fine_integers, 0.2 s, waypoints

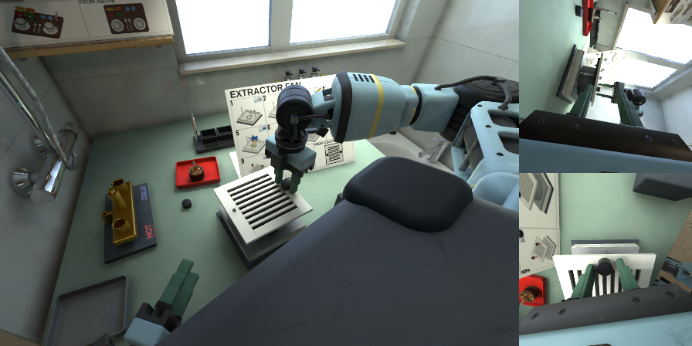R 374 -366 127, 0 0 -100, -100 -7 0, 40. L 319 -69 126, 58 -81 1, -1 1 100, 45. Base. Head -39 43. Camera 92 -52 557, 57 -46 -69, -63 -78 0
37388,-36573,12675,22988,-21395,32,3960,31923,-6865,12579,15047,4802,4959,4456,0,0,0,-6782,7567

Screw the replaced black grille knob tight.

37396,-36578,12675,27346,-15436,-100,3960,31928,-6872,12592,15046,4801,4959,4456,-11,7,-2,-6773,7562
